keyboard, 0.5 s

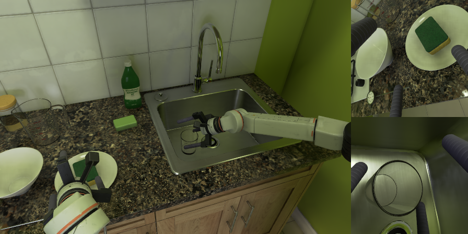R 54 741 775, -76 57 31, -53 -82 22, 116. L -268 523 379, -43 49 76, 87 44 21, 116. Camera 1583, 0 64 77, 100 0 0

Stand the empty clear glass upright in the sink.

R> d54 r95 s22
